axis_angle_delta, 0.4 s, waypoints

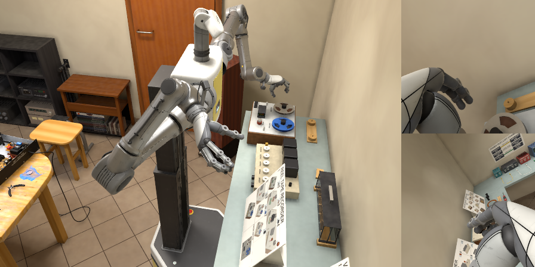R 257 -531 670, 92 -9 -39, -16 -97 -16, 104, tips 9 -10 133, 25 112 135, 7 113 135, -11 113 131. L 412 543 246, 28 25 -93, -86 -38 -36, 59, tips 12 -13 134, 25 -89 135, 7 -88 136, -11 -43 71. Base. Camera 321 -1283 1305, -17 78 -61, 98 21 -1

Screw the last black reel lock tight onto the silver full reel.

right position: 0.0 0.0 0.0; rotation: 0.97 0.02 0.25 0.1; thumb: 0.0 0.0 0.0
left position: -1.6 -1.6 2.6; rotation: 0.62 -0.78 0.10 9.8; gripper: 5.9; thumb: 0.0 0.0 0.0; index: 0.0 0.1 0.0; middle: 0.0 0.1 0.0; ring: 0.0 0.0 0.0
base: 0.0 0.0 0.0
